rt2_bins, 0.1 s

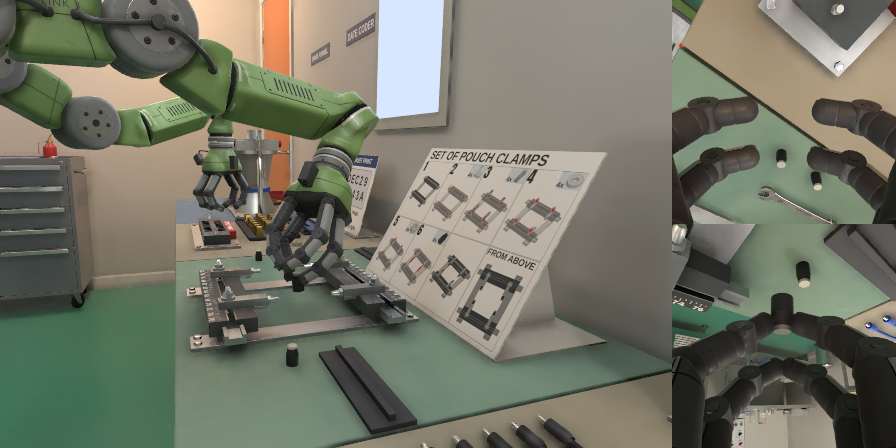R 462 -157 113, -47 -44 -77, 66 -75 3, 8, tips 19 -13 146, 18 11 146, -18 4 146, -18 -7 146. L 429 403 108, 0 0 -100, 79 61 0, 32, tips 18 24 131, 18 -24 130, -18 -24 130, -18 24 130. Base. Camera 323 -712 273, 33 93 -18, 94 -33 1

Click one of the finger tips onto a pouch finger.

0 130 132 127 132 105 122 255 128 128 128 128 128 128 128 128 128 128 128 128 128 128 128 128 128 128 190 128 128 128 128 128 128 128 128 128 128 128 128 128 128 128
